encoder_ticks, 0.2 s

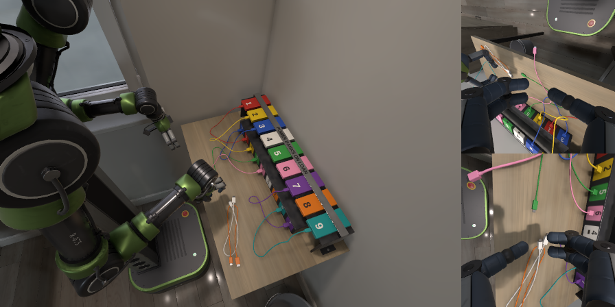R joints -28 -22 115 9 -101 14, 331 -71 88, 46 23 -86, 85 16 50, 25, tips 0 -22 129, 12 20 130, -12 20 131. L joints -5 -47 136 -9 -79 -76, 229 156 150, 24 -52 -82, 0 84 -54, 25, tips 0 22 129, 12 -21 131, -12 -21 131. Torso joints 757. Base. Camera 254 -455 910, 20 54 -82, 94 -33 1
1730,1795,3355,2151,901,2204,25,0,-22,129,12,20,130,-12,20,131,1995,1518,3593,1943,1146,1181,25,0,22,129,12,-21,131,-12,-21,131,757,0,0,2048

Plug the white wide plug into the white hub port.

1650,1813,3333,2237,986,2476,25,0,-22,129,12,20,130,-12,20,131,1995,1518,3593,1943,1146,1181,25,0,21,129,12,-21,131,-12,-21,131,757,0,0,2048
